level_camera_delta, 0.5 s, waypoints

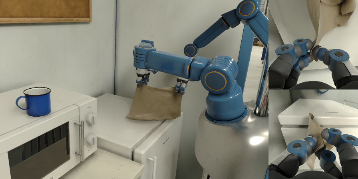R 277 395 1253, -13 99 -2, -49 -8 -87, 0, tips 0 -2 115, 16 23 115, -19 11 121. L 61 404 1372, -9 100 -1, -49 -5 -87, 0, tips 0 9 112, 16 -10 114, -15 -9 114. Camera 1426, 1 31 95, 100 -5 0

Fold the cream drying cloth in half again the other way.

R508380515500500499500t500507494i500498499m504488495 L506380516500500500500t500499499i500501499m500501499
